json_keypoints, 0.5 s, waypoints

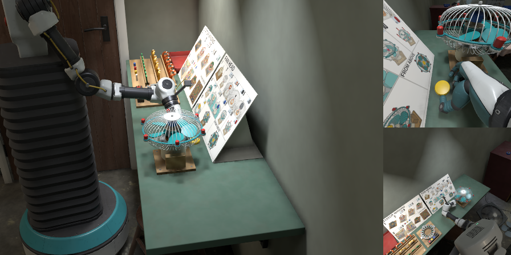R 508 -469 26, 50 -29 -82, -49 -87 1, 36, tips 15 11 112, 15 82 113, 6 44 75, -10 40 66, -21 39 60. Base. Camera 74 -1760 848, 28 82 -50, 95 -32 -1
{"arm": {"points": [448.1, -435.0, 124.4, 521.6, -444.6, 25.9, 494.3, -493.9, 26.4], "thumb": [15.2, 11.4, 112.4], "index": [15.3, 81.8, 113.1], "middle": [6.3, 43.6, 74.6], "ring": [-9.6, 40.1, 66.4], "little": [-20.9, 38.7, 59.5]}, "base": [0.0, 0.0, 0.000]}

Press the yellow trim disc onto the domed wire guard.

{"arm": {"points": [453.3, -438.4, 113.2, 527.8, -448.2, 15.4, 499.5, -497.3, 15.3], "thumb": [15.2, 10.9, 112.0], "middle": [6.3, 42.8, 74.1], "ring": [-9.6, 40.1, 66.8], "little": [-21.4, 38.9, 58.9]}, "base": [-0.1, -0.1, 0.000]}
